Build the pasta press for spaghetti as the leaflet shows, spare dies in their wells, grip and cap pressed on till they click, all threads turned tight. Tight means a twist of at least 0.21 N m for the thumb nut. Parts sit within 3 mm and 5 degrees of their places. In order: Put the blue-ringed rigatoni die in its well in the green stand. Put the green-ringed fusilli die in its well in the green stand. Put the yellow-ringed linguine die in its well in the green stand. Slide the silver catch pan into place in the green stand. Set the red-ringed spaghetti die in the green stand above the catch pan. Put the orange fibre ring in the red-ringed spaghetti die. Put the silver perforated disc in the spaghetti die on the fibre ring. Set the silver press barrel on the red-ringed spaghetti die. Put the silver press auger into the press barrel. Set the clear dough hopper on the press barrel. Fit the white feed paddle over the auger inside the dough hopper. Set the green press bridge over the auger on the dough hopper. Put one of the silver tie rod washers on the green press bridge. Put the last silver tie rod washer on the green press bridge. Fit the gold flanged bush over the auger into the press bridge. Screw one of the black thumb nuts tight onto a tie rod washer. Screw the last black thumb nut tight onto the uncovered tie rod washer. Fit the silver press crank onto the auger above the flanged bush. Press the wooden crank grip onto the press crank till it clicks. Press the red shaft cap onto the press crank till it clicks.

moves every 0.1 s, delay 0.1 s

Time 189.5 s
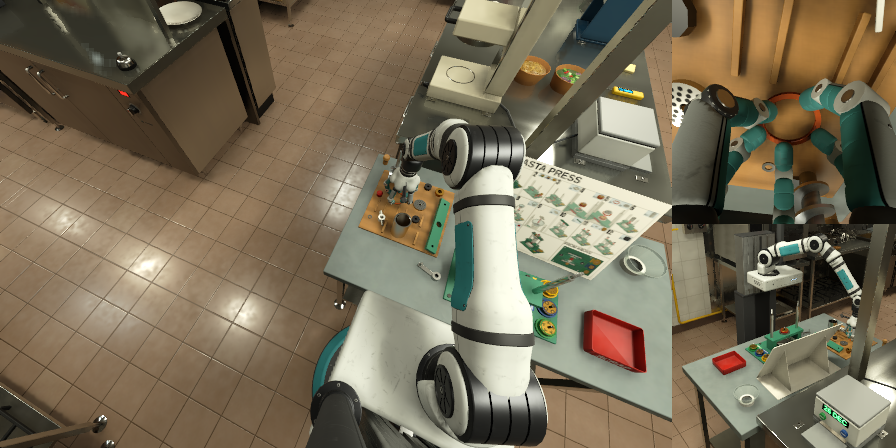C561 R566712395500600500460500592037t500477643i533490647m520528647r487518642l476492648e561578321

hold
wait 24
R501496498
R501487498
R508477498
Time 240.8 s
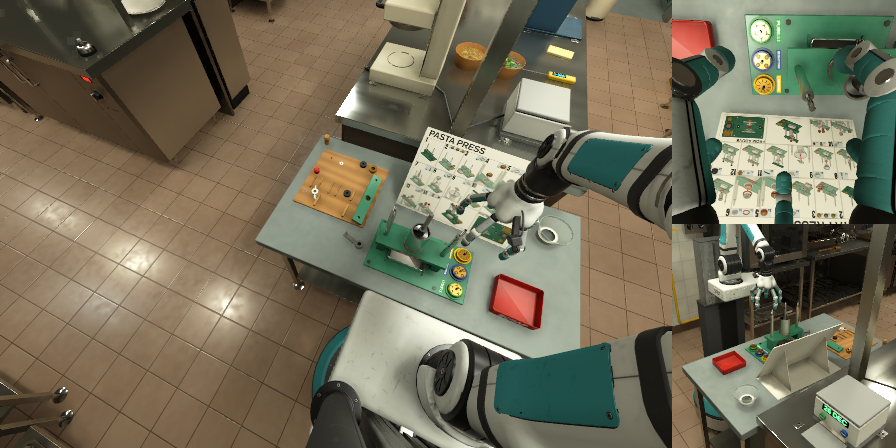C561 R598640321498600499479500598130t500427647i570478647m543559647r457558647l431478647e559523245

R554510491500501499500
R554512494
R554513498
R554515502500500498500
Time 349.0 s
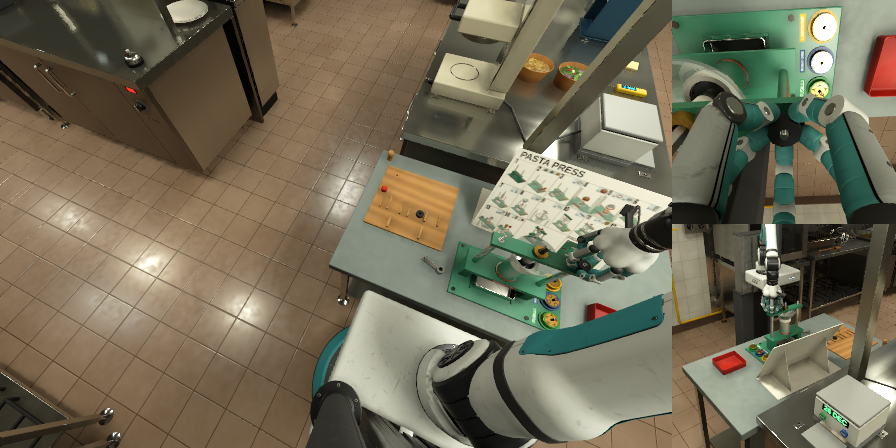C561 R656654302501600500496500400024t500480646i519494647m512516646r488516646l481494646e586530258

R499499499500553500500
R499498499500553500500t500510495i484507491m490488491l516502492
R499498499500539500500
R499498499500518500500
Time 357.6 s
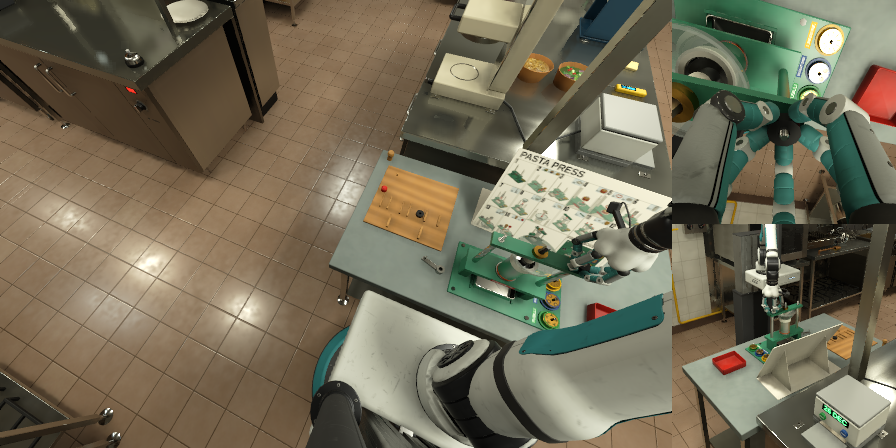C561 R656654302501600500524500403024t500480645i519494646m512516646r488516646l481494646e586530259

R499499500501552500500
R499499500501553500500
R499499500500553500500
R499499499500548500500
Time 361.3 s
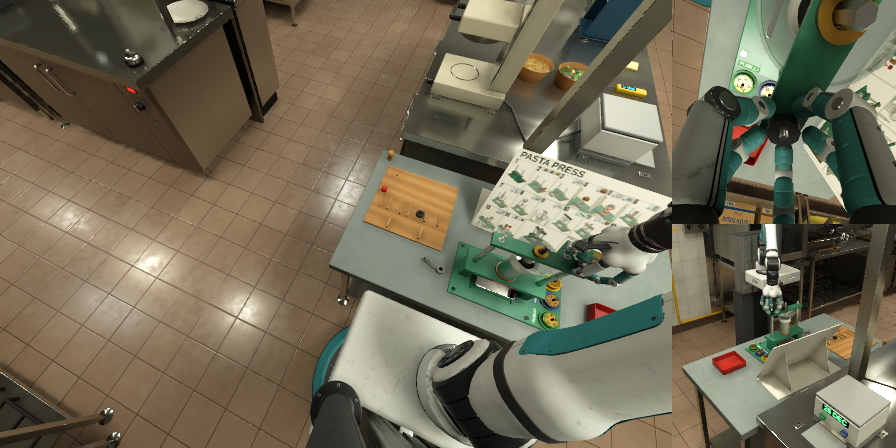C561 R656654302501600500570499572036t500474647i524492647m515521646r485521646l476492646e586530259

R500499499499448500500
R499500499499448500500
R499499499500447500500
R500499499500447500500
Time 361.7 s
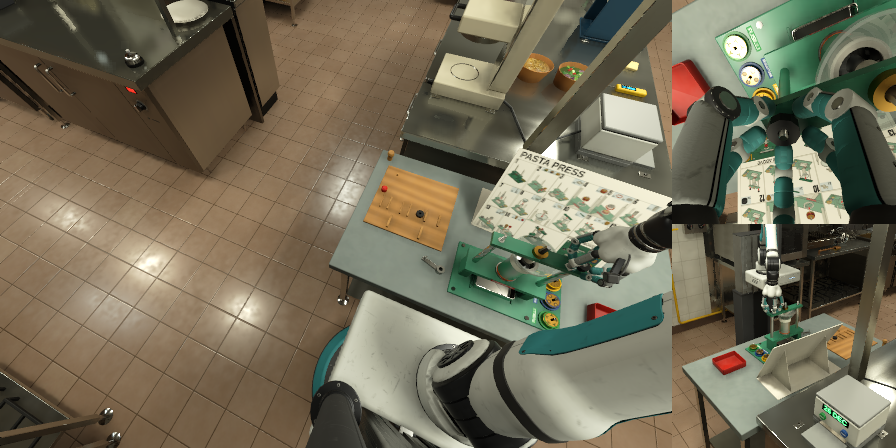C561 R655654302501600500499500600036t500474647i524492647m515521646r485521646l476492646e586530259

R500499499499448500500
R500500499499448500500
R499499500500447500500
R499499499500447499500
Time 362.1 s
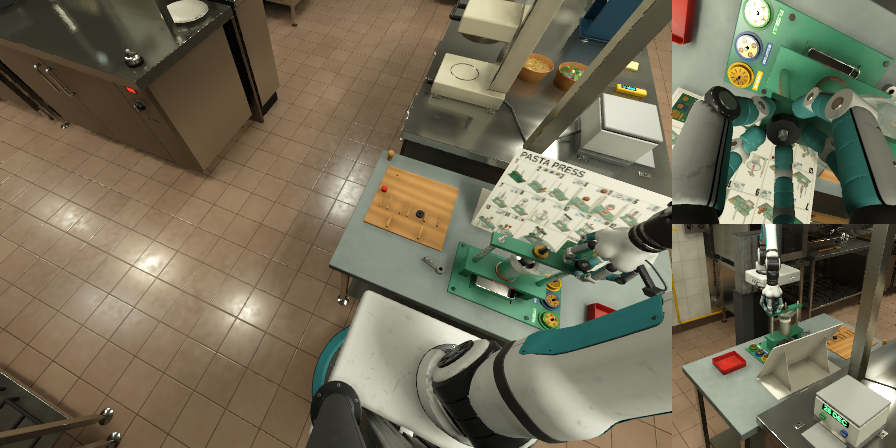C561 R656654302501600500429501570036t500474647i524492647m515521646r485521646l476492646e586530259

R500499499500448499500
R500499499499448500500
R499499499499448500500
R499499499499452500500
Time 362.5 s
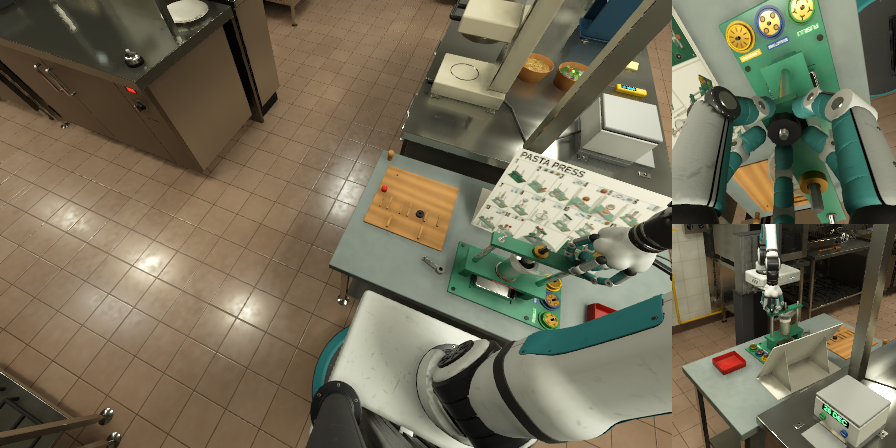C561 R656654302501600500400501510036t500474647i524492647m515521646r485521646l476492646e586530259

R500499499500471500500
R500500499500490500500
hold
hold
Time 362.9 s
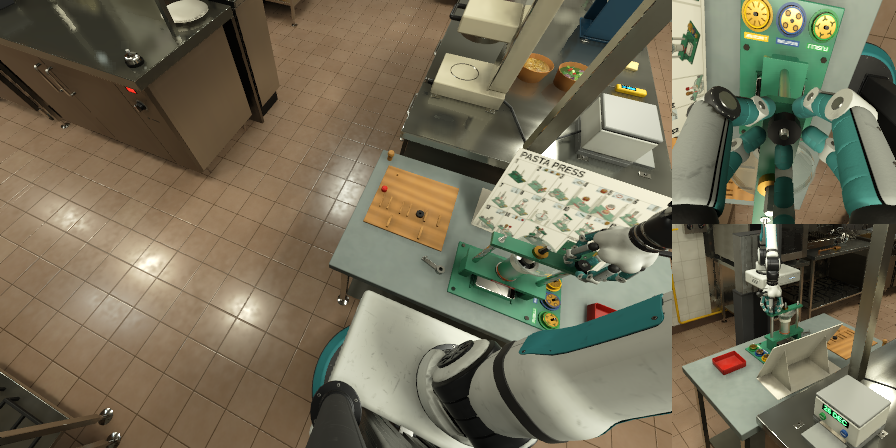C561 R656654302501600500406501465036t500474647i524492647m515521646r485521646l476492646e586530259

Rt500502500i498501500m499499500r501499500l502500500
Rt500505500i495501500m497496500r503497500l505501500
hold
Rt500505500i495502500m497496500r503497500l505502500
Rt500503500i495502500m497496500r502496500l505502500
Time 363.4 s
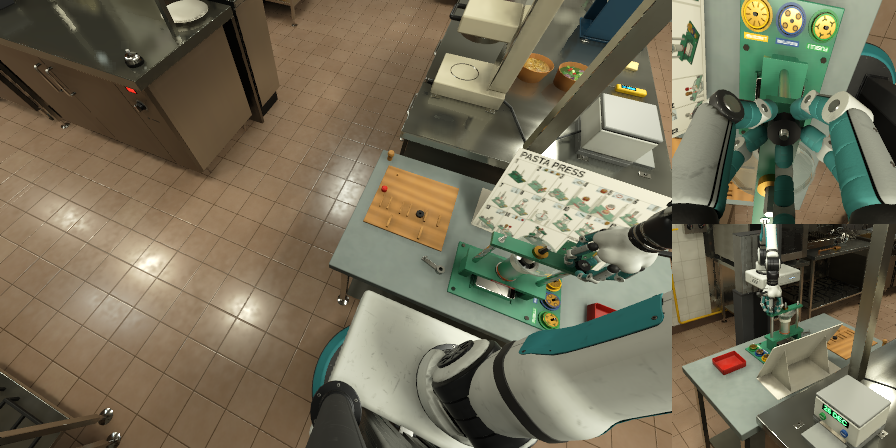C561 R656654302501600500406501465029t500478647i521493647m513518647r486519646l479493647e586530259

Rt500499500i500500499m500499500r502496501l501500500
Rt500499499i500500499r501498500
Rt500506497i492502496m496494496r503496497l507502496
Rt500510496i487505494m492490494r506492494l513505494
Rm492490494
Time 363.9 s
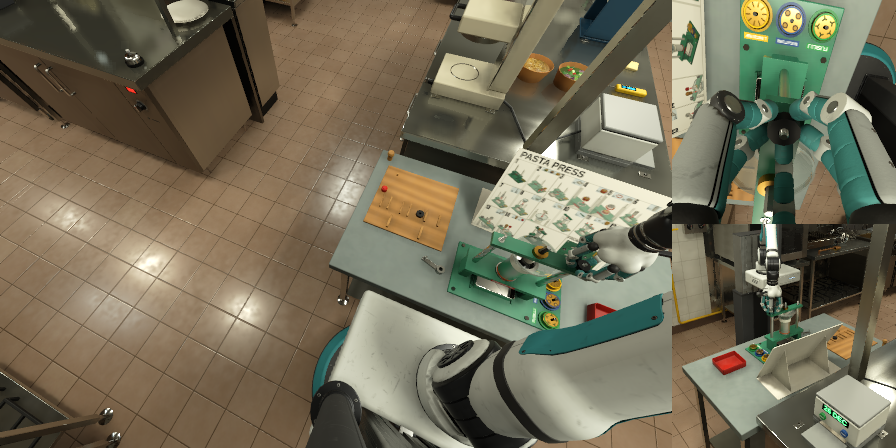C561 R656654302501600500406501465024t500480646i519494647m512516646r488516646l481494647e586530259

R499499499500505500500r506492495
R499499499501524500500
R499499499501542500500i488504494
R499499499501551500500l511503494
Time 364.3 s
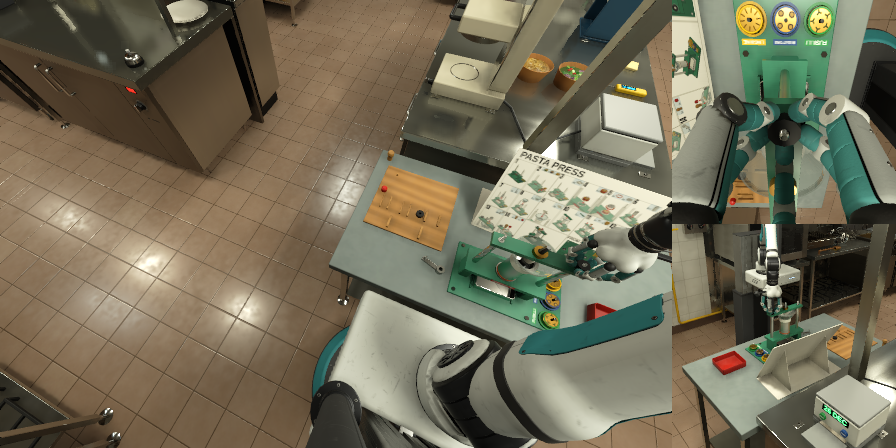C561 R656654302501600500401501488024t500480646i519494647m512516646r489516646l481494647e586530259

R499499499501553500500t500509496i487505493m492489493r506490494l513504493
R499499499501553500500t500510495i485505492m491488492r507489493l515504492
R499499499500552500500t500511494i484506491m490487491r508488492l516505490
R499499499501552501500m490487492l516505491
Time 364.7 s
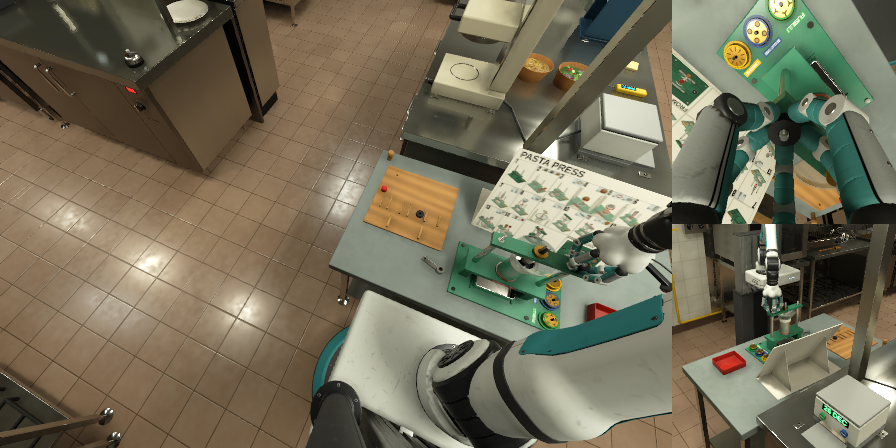C561 R656654302502600500421501561023t500480646i519494646m512516646r489516646l481494647e586530258

R499499499501553500500
R499499499501553500500
R499499500501553500500
R499499499501553500500
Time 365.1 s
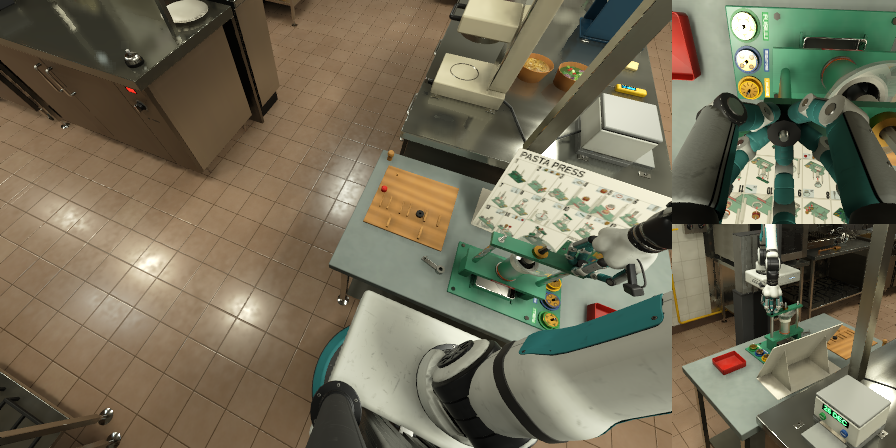C561 R656654302501600500497500600023t500481646i519494646m511516646r489516646l481494647e586530259

R499499499501552500500
R499499500501552500500
R499499500501553500500
R499499500501553500500
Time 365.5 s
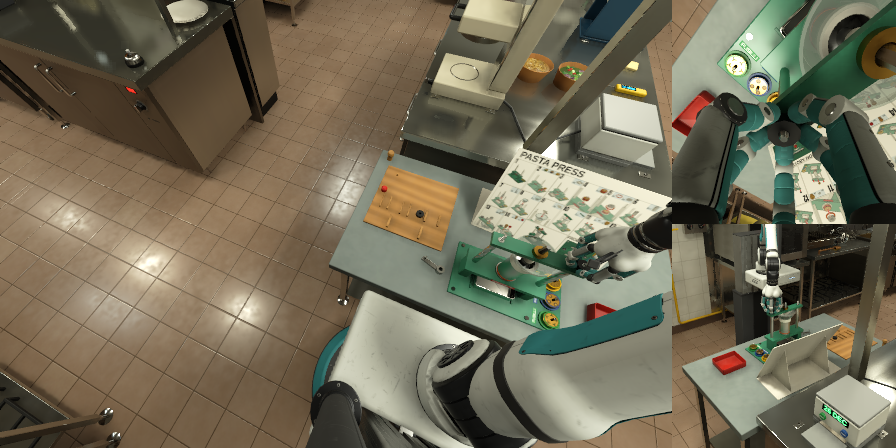C561 R656654302501600500560499580023t500481646i519494646m511516646r488516646l481494647e586530259

R499499499501552500500
R499499499501552500500
R499499500501553500500
R499499500501553500500
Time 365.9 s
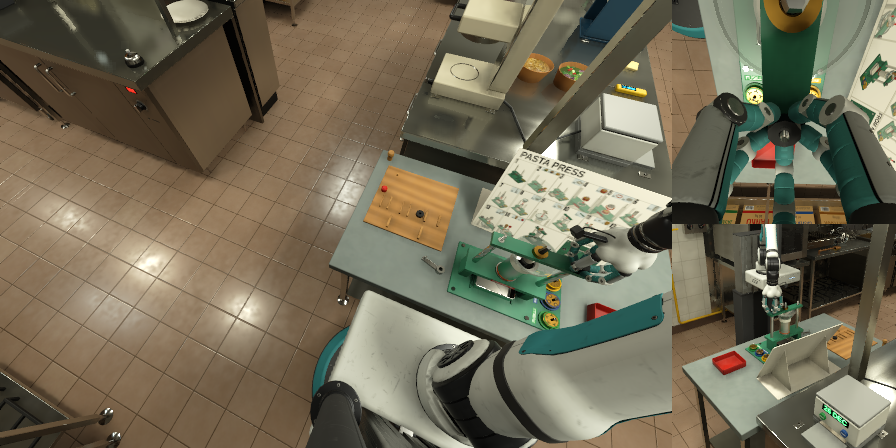C561 R656654302501600500599499514023t500481646i519494646m511516647r488516646l481495647e586530259

R500499499501553500500
R500499499501553500500
R499499499501552500500
R499499499501552500500
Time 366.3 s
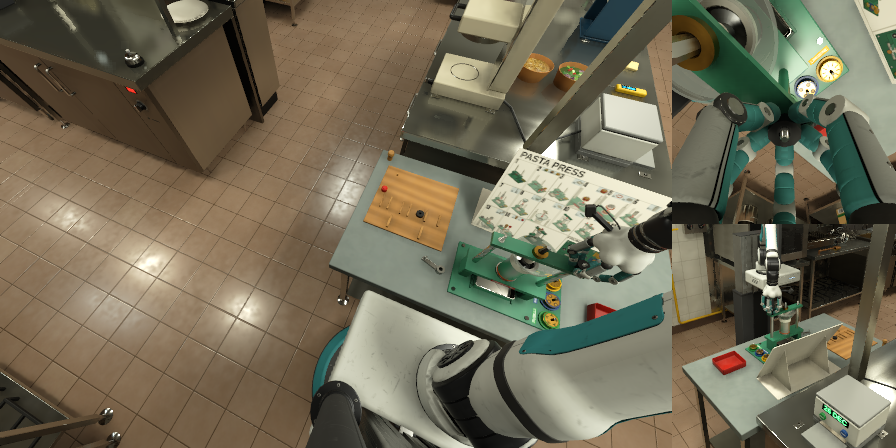C561 R656654302501600500574499433023t500481646i519494646m512516647r489517646l482495647e586530259

R499499499501553500500
R499499499501553500500
R499499499501553500500t500510495i484506491m489487491r507488493l516503491
R499499499500553500500
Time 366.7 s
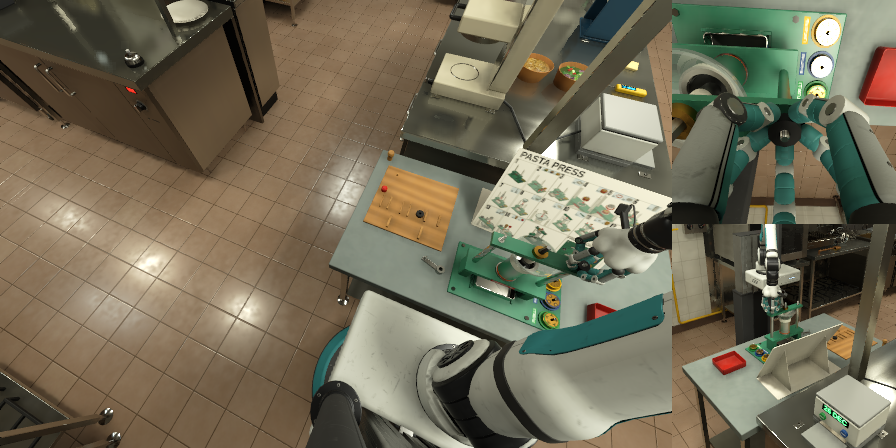C561 R656654302501600500515500401023t500481646i519494646m512516647r489517646l482495646e586530259

R499499499500553500500
R499499499501552500500
R499499499501547499500
R499499499500529500500
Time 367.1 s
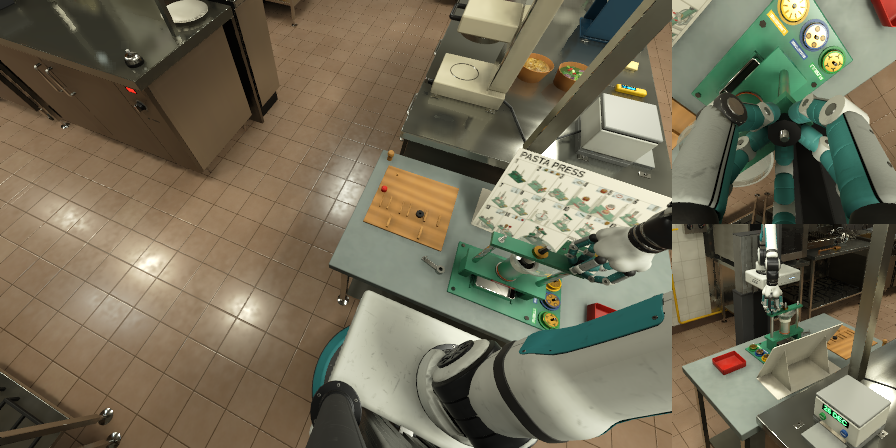C561 R656654302501600500442501419023t500481646i519494646m511516646r488516646l482494646e586530259

R499499499500510500500
hold
hold
R499499499500500500500t500508496i489505494m492491494r505492495l511503494
Rt500502499i497501499m498497499r502498499l503501499
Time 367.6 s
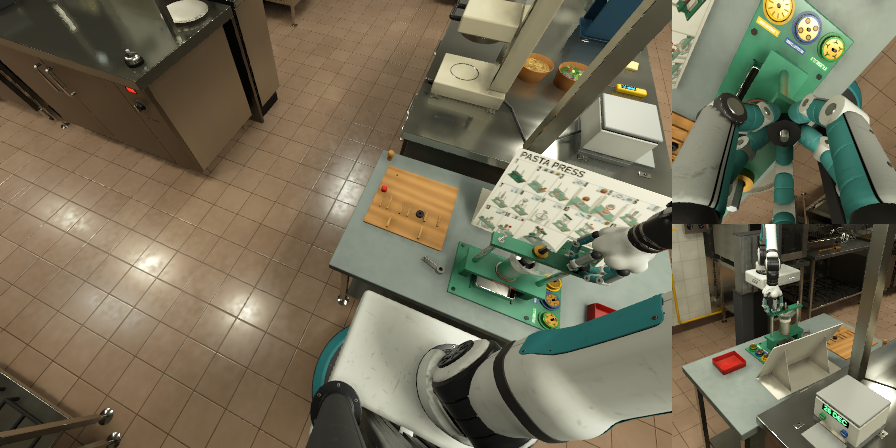C561 R656654302501600500429501430025t500480646i520494647m512517647r488517646l481494647e586530259

Rt500499500i501500500m500501500r500501500l499500500
hold
Rt500499500m500501500r499501500l499500500
Ri500500499m501501500
Rt500497500i503499500m502503500r498502500l497499500
Rt500496499i504499499m503504499r498503499l496499499
Rt500497500r499502500l495498500
Rt500499500i502499500m501502500r499501500
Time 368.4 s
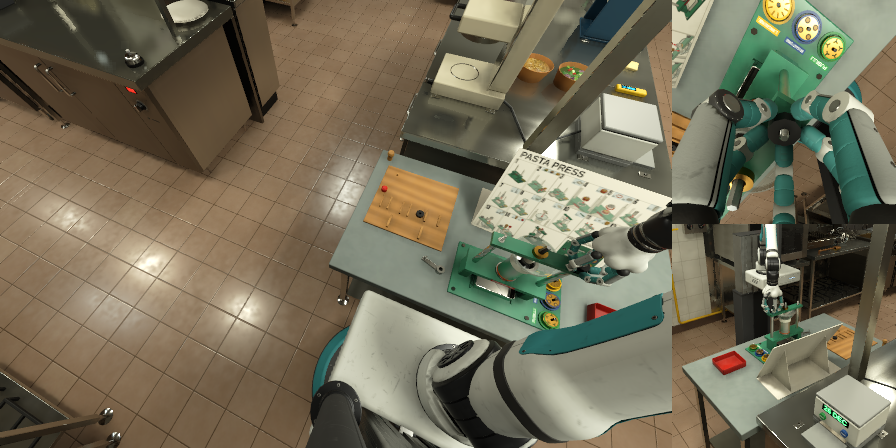C561 R656654302501600500429501430033t500475646i523493646m514520646r486519646l478493646e586530259

R500499499500495500500l498499500
R500499499500476500500r499501500
R500499499500458500500t500499500
R499499499500449500500
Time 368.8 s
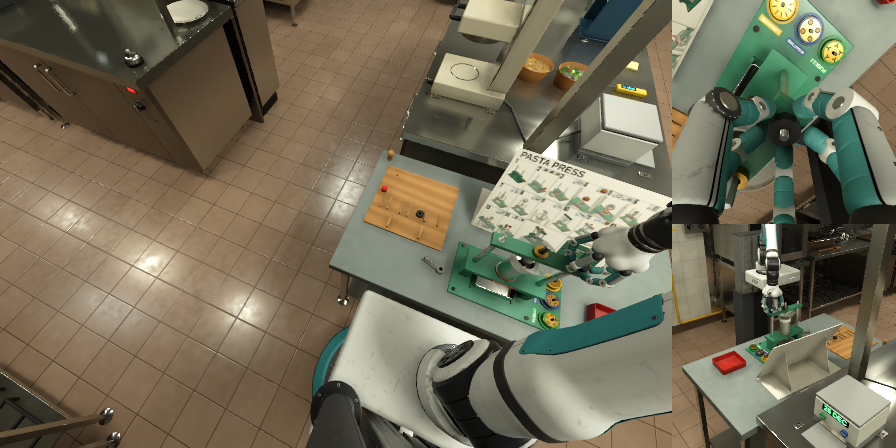C561 R656654302501600500447501415035t500475646i525492646m515522646r485520646l475492646e586530259

R499499499499448500500
R500499499499448500500
R500499499500447500500
R500499499500447500500
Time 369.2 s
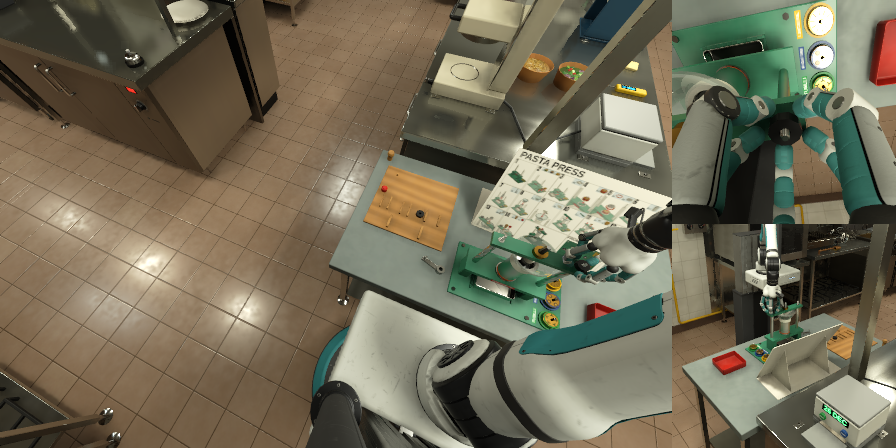C561 R656654302501600500512500401036t500474646i525492646m515521646r485521646l475492646e586530259

R500499499500448500500
R499500500499448500500
R499500499499447499500
R500499499500447500500
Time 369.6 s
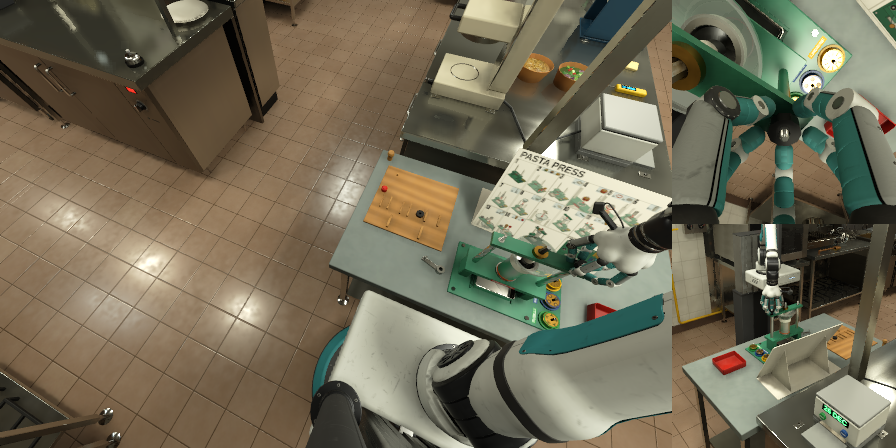C561 R656654302501600500578499438036t500474646i525492646m515522646r485521646l475492646e586530259

R500499499500448500500
R500499499499448500500
R499499499499447500500
R499500499499447500500
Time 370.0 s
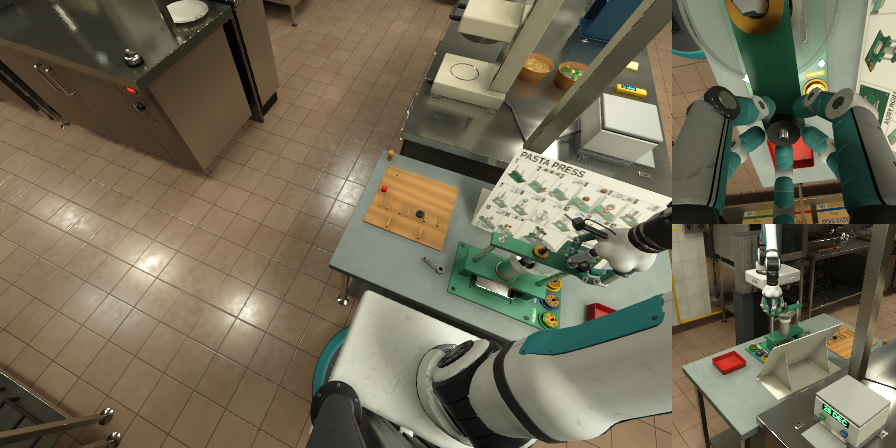C561 R656654302501600500598499521036t500474646i525492646m515521646r485521646l475492646e586530259

R500500499499448500500
R500499499499448500500
R499499499500447500500
R499499499500447500500
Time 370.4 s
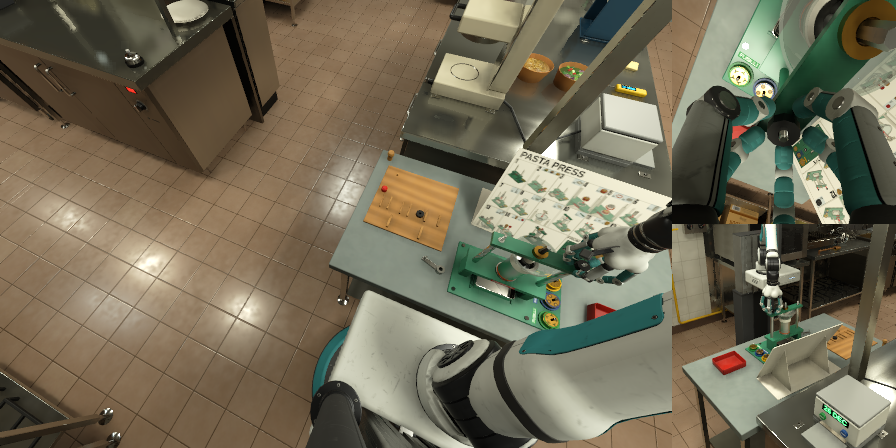C561 R656654302501600500555500584036t500474646i525492646m515521646r485521646l475492646e586530259

R500499499499448500500
R500499499499448500500
R500499499500447500500
R499499499500447499500
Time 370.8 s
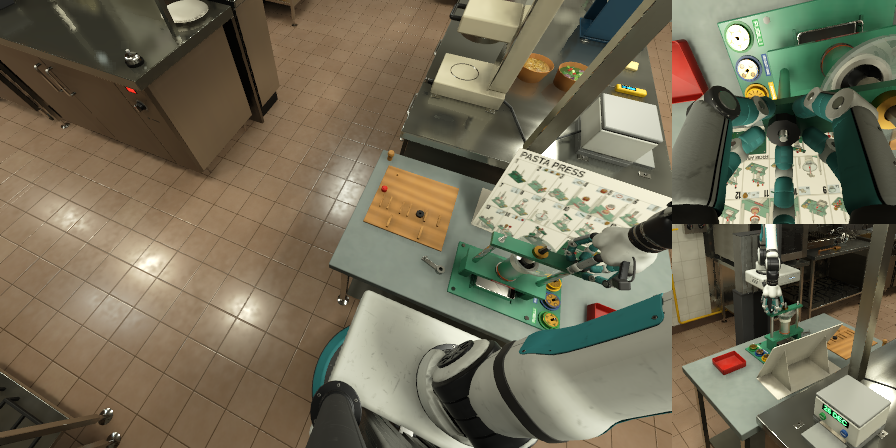C561 R656654302501600500489500599036t500474646i525492646m515521646r485521646l475492646e586530259

R499499499499448499500
R499500499499448500500
R500500499499447500500
R500499499500447500500
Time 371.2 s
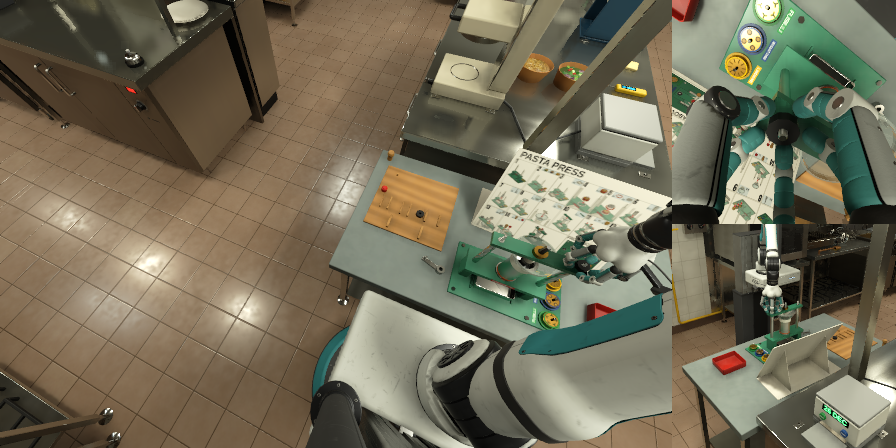C561 R656654302501600500422501563036t500474646i525492646m515521646r485521646l475492646e586530259

R500499499500448500500
R499499499499448500500
R499499499499452500500
R500499500500471500500
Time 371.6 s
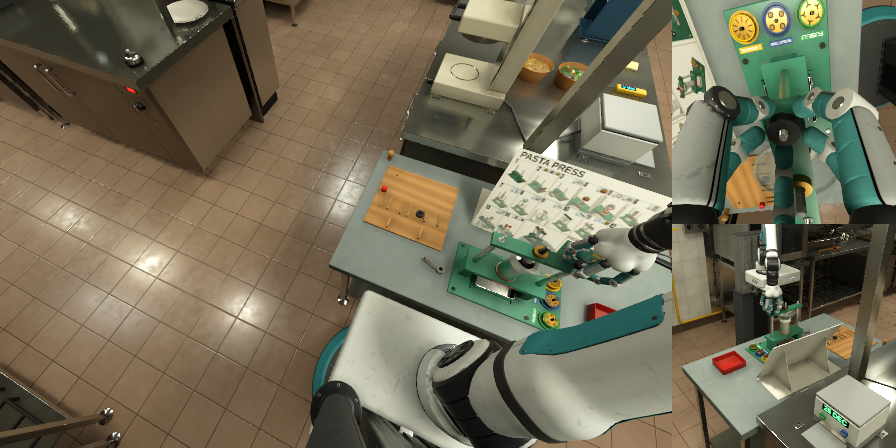C561 R655654302501600500402501481036t500474646i525492646m515521646r485521646l475492646e586530259

hold
hold
Rl499500500
Rt500503500i497501500m498497500r502498500l503501500
Rt500504500i496501500m498496500r502497500
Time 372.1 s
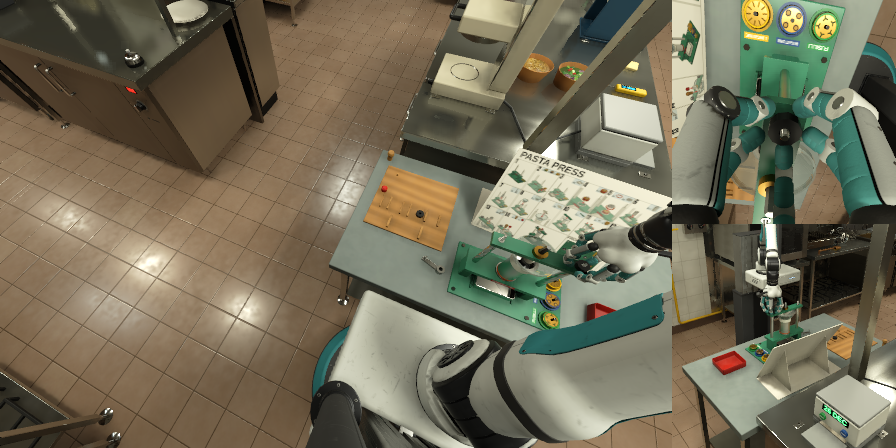C561 R656654302501600500406501465036t500474646i525492646m515521646r485521646l475492646e586530259

Rt500504500i495501500m498496500l504501500
Rt500504500i495501500m498496500r502497500l504501500
Rt500504500i498501500m497496500r502497500l504501500
R499500499t500499500i500500499m500499500r502497501l504502501
